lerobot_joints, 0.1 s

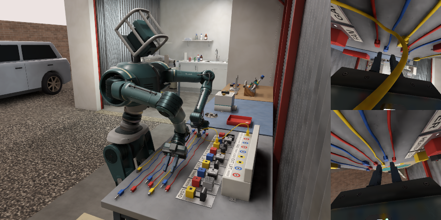R joints 87 17 -133 110 78 -102 9, 323 -240 47, 1 -79 -62, 100 0 1, 24. L joints 89 33 -137 116 67 -101 4, 320 330 46, -1 79 -62, -100 -1 -1, 24. Torso joints 472. Base. Camera 695 -1114 603, -39 88 -28, 91 41 1
{"right_j1.pos": 87.3, "right_j2.pos": 16.8, "right_j3.pos": -132.6, "right_j4.pos": 110.1, "right_j5.pos": 78.1, "right_j6.pos": -102.2, "right_j7.pos": 9.3, "right_grip.pos": 22, "left_j1.pos": 89.4, "left_j2.pos": 32.9, "left_j3.pos": -137.5, "left_j4.pos": 116.2, "left_j5.pos": 66.8, "left_j6.pos": -100.6, "left_j7.pos": 3.6, "left_grip.pos": 22, "t1.pos": 471.8, "forward.pos": 0.0, "left.pos": 0.0, "turn_left.pos": 0.0}

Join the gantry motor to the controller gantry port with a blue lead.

{"right_j1.pos": 87.4, "right_j2.pos": 17.3, "right_j3.pos": -132.9, "right_j4.pos": 110.3, "right_j5.pos": 77.7, "right_j6.pos": -102.0, "right_j7.pos": 9.2, "right_grip.pos": 22, "left_j1.pos": 89.5, "left_j2.pos": 33.4, "left_j3.pos": -137.9, "left_j4.pos": 116.2, "left_j5.pos": 66.3, "left_j6.pos": -100.3, "left_j7.pos": 3.3, "left_grip.pos": 22, "t1.pos": 471.8, "forward.pos": 0.0, "left.pos": 0.0, "turn_left.pos": 0.0}
